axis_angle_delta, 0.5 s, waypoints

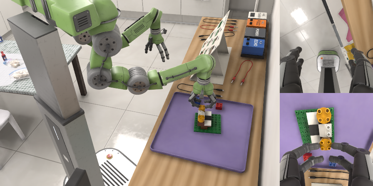R 424 -417 76, 0 0 -100, -55 83 0, 25, tips 18 -22 131, 18 19 130, -18 14 129, -18 -15 129. L 580 51 107, 0 0 -100, 0 -100 0, 126, tips 18 74 147, 18 -74 147, -18 -74 147, -18 74 147. Base. Camera -465 -1054 1068, 48 60 -64, 73 -67 -9

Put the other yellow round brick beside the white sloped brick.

right position: -0.1 0.0 -0.3; gripper: 1.1; thumb: 0.0 0.3 -0.1; index: 0.0 -0.5 -0.2; middle: 0.0 0.0 0.0; ring: 0.0 0.0 0.0
left position: 0.0 0.0 0.0
base: 0.0 0.0 0.0
